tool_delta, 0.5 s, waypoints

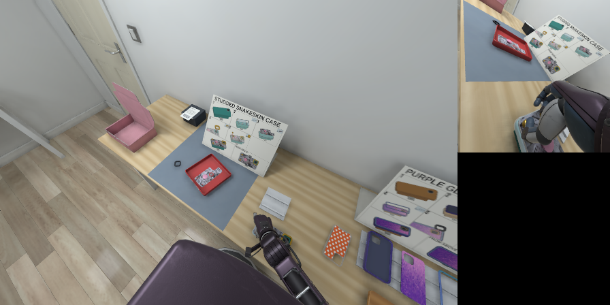R 111 718 153, -6 100 6, -6 -7 100, 13, tips 14 21 90, 14 57 92, 6 36 61, -8 34 53, -18 33 48. Base. Camera 771, 0 80 60, 100 0 0

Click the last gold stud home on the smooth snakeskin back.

R500498515500500500499t500501500i500500500m500500501r500500501l501499502 B500500500
